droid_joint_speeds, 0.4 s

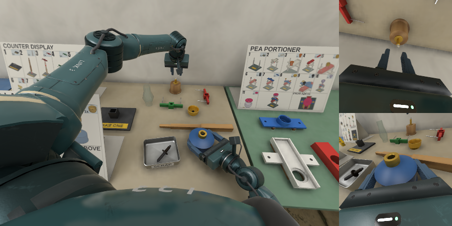R joints 19 16 -52 96 -118 23 -38, 437 113 34, 40 88 -24, 91 -41 0, 96. L joints 91 33 -106 47 -97 60 44, 696 377 119, 39 19 -90, -43 90 1, 32. Torso joints 383. Base. Head 32 46. Camera 98 43 512, 59 37 -72, 53 -84 0

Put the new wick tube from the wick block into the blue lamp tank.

[0.00, 0.00, 0.00, 0.00, 0.00, 0.00, 0.00, 0.24, -0.08, -0.01, 0.00, -0.06, 0.00, -0.08, -0.02, 0.71, 0.000, 0.000, 0.000, 0.000, 0.00, 0.00]
